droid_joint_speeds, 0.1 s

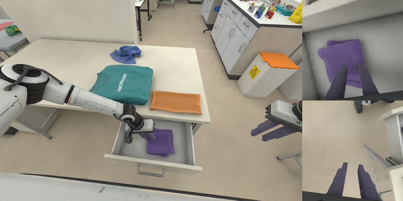R joints 111 85 -121 119 -95 77 -120, 365 -397 922, 5 0 -100, 43 90 3, 28. L joints 78 24 -125 95 -103 32 -104, 384 34 723, 0 -35 -94, 1 94 -35, 28. Torso joints 402. Base. Head 6 52. Camera 145 8 1364, 62 6 -78, 10 -100 0

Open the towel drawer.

[0.00, 0.00, 0.00, 0.01, 0.00, 0.00, 0.01, 0.78, 0.21, -0.17, 0.02, 0.16, -0.08, 0.38, 0.37, 0.78, 0.001, 0.000, 0.000, 0.00, 0.00, 0.00]
